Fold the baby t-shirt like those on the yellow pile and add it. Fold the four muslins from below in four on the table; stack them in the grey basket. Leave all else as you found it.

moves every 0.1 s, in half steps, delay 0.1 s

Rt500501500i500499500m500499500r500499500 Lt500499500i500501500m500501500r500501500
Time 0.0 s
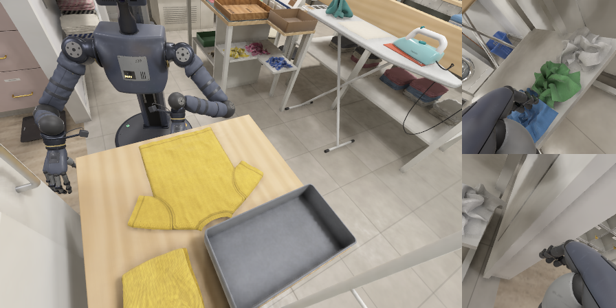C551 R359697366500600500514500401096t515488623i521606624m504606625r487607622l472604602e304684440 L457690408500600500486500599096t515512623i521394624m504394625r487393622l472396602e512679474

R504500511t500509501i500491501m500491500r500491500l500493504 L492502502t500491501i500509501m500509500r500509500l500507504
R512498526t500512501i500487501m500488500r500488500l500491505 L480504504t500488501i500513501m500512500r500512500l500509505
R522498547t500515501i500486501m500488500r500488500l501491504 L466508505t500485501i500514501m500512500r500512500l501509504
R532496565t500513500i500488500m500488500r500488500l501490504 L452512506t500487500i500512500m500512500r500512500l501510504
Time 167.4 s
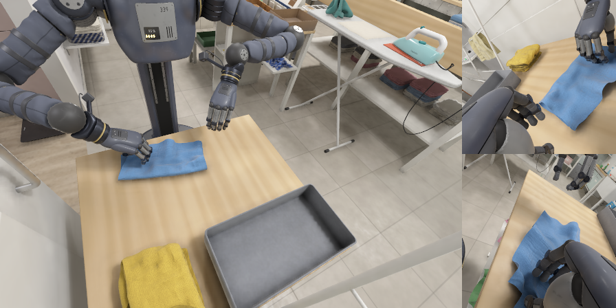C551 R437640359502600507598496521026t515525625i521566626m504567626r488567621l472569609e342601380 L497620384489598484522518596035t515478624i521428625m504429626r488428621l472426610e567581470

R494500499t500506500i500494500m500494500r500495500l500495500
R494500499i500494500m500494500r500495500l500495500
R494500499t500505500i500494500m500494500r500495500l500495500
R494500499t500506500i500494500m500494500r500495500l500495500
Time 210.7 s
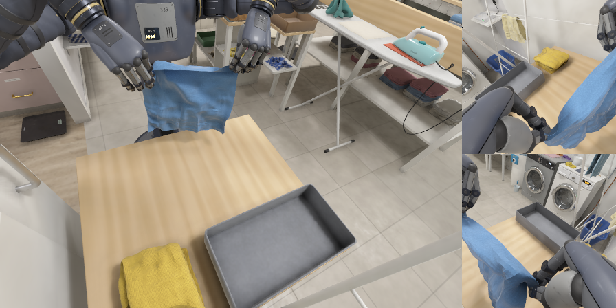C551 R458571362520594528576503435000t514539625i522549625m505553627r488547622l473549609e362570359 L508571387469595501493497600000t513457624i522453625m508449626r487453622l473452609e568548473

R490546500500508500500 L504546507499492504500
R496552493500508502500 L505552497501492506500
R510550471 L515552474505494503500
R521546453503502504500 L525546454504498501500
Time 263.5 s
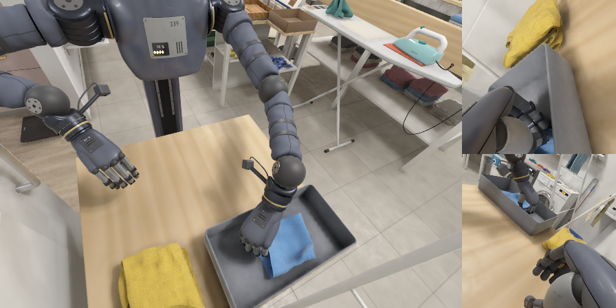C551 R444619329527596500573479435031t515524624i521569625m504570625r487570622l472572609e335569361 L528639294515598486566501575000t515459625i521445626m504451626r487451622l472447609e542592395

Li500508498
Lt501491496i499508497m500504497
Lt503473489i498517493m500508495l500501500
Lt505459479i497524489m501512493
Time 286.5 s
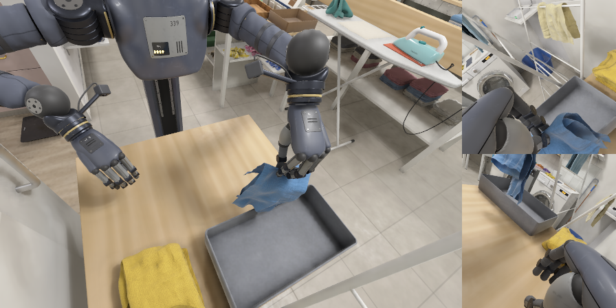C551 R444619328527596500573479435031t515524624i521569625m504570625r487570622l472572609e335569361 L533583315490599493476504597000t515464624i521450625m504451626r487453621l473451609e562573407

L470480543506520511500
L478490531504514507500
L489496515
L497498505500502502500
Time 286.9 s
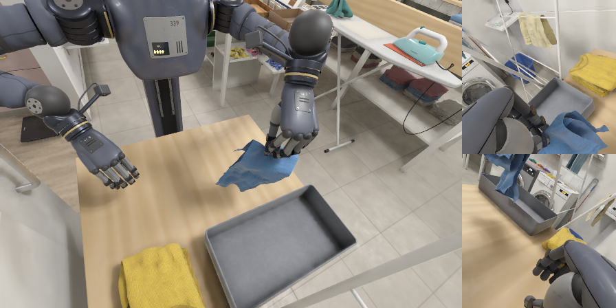C551 R444619328527596500573479435031t515524624i521569625m504570625r487570622l472572609e335569361 L528579324483599498488500599000t515464624i521450625m504451626r487453621l473451609e565574410

hold
hold
hold
hold
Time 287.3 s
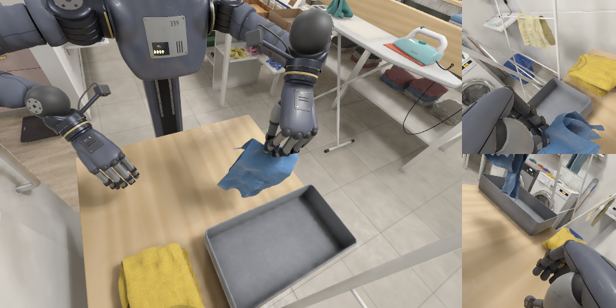C551 R444619328527596500573479435031t515524624i521569625m504570625r487570622l472572609e335569361 L527579324483598498489500599000t515464624i521450626m504451626r487453621l473451609e565574410

hold
hold
B492500500
B477500500
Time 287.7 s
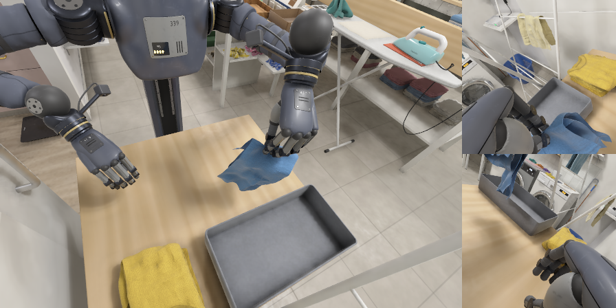C551 R444619329527596500573479435031t515524624i521569625m504570625r487570622l472572609e335569361 L527579324483598498489500599000t515464624i521450625m504451626r487453621l473451609e565574410

B461500500
B451500500
B449500500
B455500500
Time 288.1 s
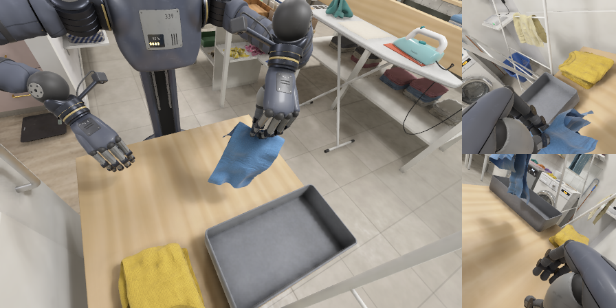C551 R437619344527596500573479435031t515524624i521569625m504570625r487570622l472572609e329569374 L520579339483598498489500599000t515464624i521450626m504451626r487453621l473451609e559574423

B467500500
B484500500
hold
hold
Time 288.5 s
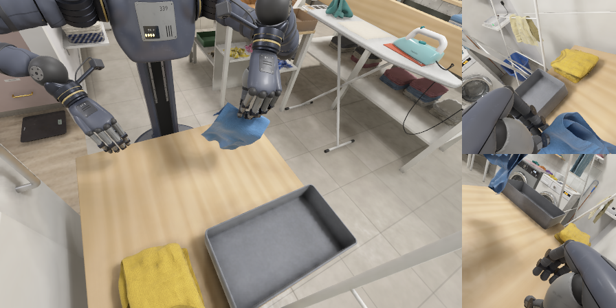C551 R431619355527596499573479435031t515524624i521569625m504570625r487570622l472572609e322569387 L514579350483599497489501599000t515464624i521450626m504451626r487453621l473451609e552574436

hold
hold
hold
hold
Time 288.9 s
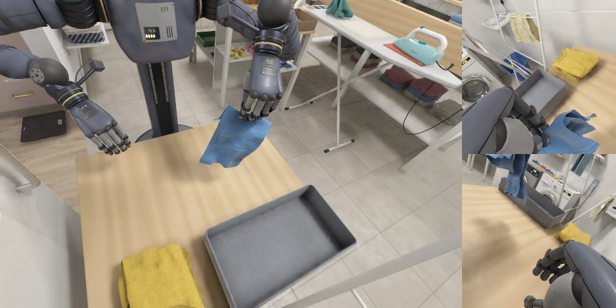C551 R432619354527596500573479435031t515524624i521569625m504570625r487570622l472572609e322569387 L515579349483598498489500599000t515464624i521450626m504451626r487453621l473451609e552574436

hold
hold
hold
hold
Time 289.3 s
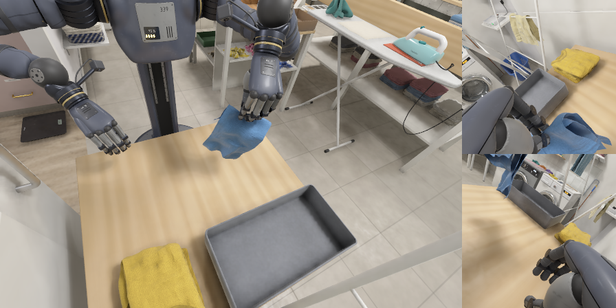C551 R432619354527596500573479435031t515524624i521569625m504570625r487570622l472572609e322569387 L515579349483598498489500599000t515464624i521450626m504451626r487453621l473451609e552574436

hold
hold
hold
hold
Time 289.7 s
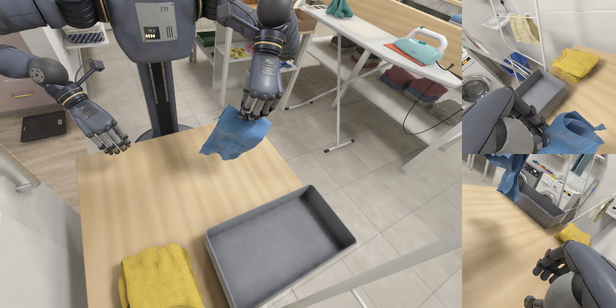C551 R432619354527596500573479435031t515524624i521569625m504570625r487570622l472572609e322569387 L515579349483598498489500599000t515464624i521450626m504451626r487453621l473451609e552574436

hold
hold
hold
hold
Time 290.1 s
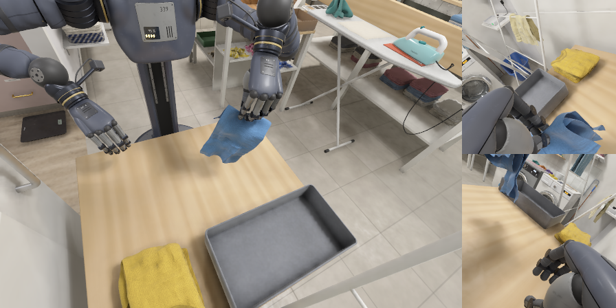C551 R432619354527596500573479435031t515524624i521569625m504570625r487570622l472572609e322569387 L515579349483598498489500599000t515464624i521450626m504451626r487453621l473451609e552574436

hold
hold
hold
hold
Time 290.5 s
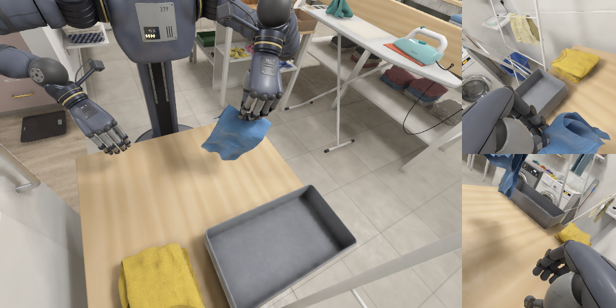C551 R432619354527596500573479435031t515524624i521569625m504570625r487570622l472572609e322569387 L515579349483598498489500599000t515464624i521450626m504451626r487453621l473451609e552574436

hold
hold
hold
hold
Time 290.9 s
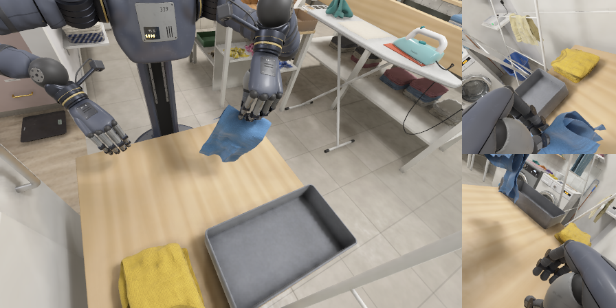C551 R432619354527596500573479435031t515524624i521569625m504570625r487570622l472572609e322569387 L515579349483598498489500599000t515464624i521450626m504451626r487453621l473451609e552574436

hold
hold
hold
R504498499504504497500
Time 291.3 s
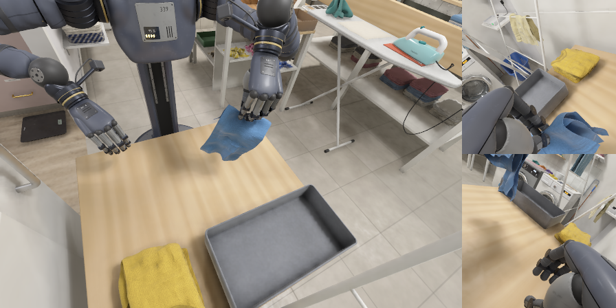C551 R432619354527596500573479435031t515524624i521569625m504570625r487570622l472572609e322569387 L515579349483598498489500599000t515464624i521450626m504451626r487453621l473451609e552574436

R510494500509510492500
R516492499512518487500
R520492498515522485500
R524490499517524484500
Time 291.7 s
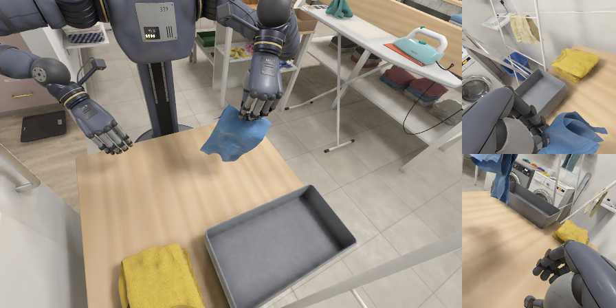C551 R434618354534594503565479427031t515524624i521569625m504570625r487570622l472572609e323569386 L515579349483598498489500599000t515464624i521450626m504451626r487453621l473451609e552574436

R526490499519524484500
R528492498519524484500
R530494496517524482500
R532494496517524482500
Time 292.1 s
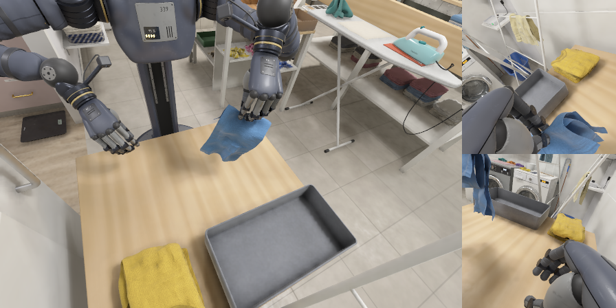C551 R441616354546588509549483414031t515524624i521569625m504570625r487570622l472572609e326572383 L515579349483598498489500599000t515464624i521450626m504451626r487453621l473451609e552574436

R532494496517524484500
R534494497517524484500
R536496497517524482500
R536496497514524479500
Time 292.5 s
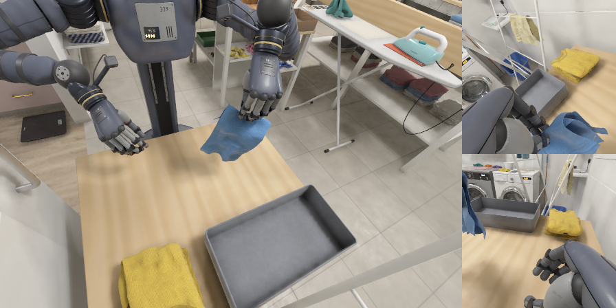C551 R448615353558581511531490405031t515524624i521569625m504570625r487570622l472572609e331577379 L515579349483598498489500599000t515464624i521450626m504451626r487453621l473451609e552574436

R536500497510522478500
R540500496505522476500
R542500495503522475500e536540485
R546500495503522475500e542546485
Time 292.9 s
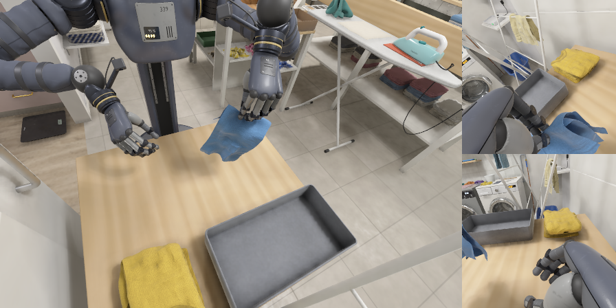C551 R457614352572569505513493401031t515524624i521569625m504570625r487570622l472572609e337584375 L515579349483598498489500599000t515464624i521450626m504451626r487453621l473451609e552574436

R548500494505522474500
R550500496505522473500
R552500495503522473500
R554500495503522475500
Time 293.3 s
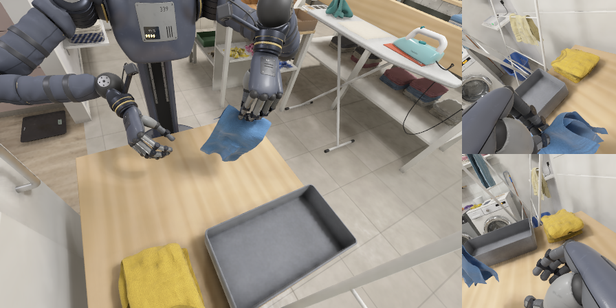C551 R468613350584553494496495400031t515524624i521569625m504570625r487570622l472572609e347596373 L515579349483598498489500599000t515464624i521450626m504451626r487453621l473451609e552574436

R554502493505522474500
R544502495504518479500
R530502498501512485500e540530504
R514500499
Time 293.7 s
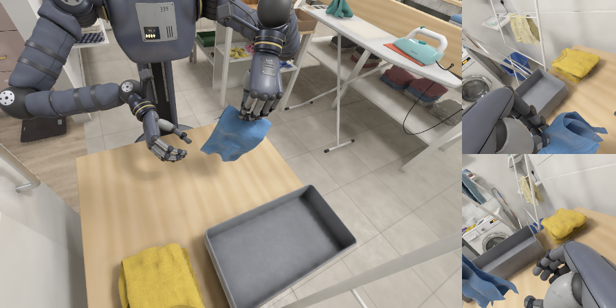C551 R478613349590539483482500402031t515524624i521569625m504570625r487570622l472572609e361609374 L515579349483598498489500599000t515464624i521450626m504451626r487453621l473451609e552574436

hold
hold
hold
R508502498
R516504497
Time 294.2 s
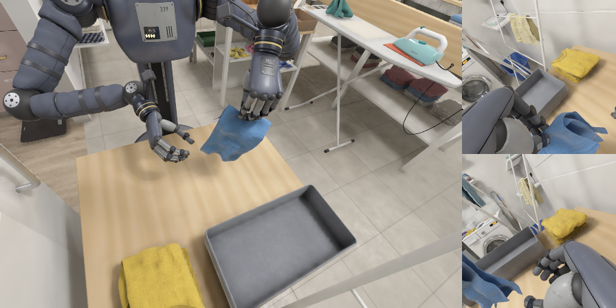C551 R480613348591538482480500402031t515524624i521569625m504570625r487570622l472572609e363610374 L515579349483598498489500599000t515464624i521450626m504451626r487453621l473451609e552574436

R524506495
R529506494
R533508493
R532508496
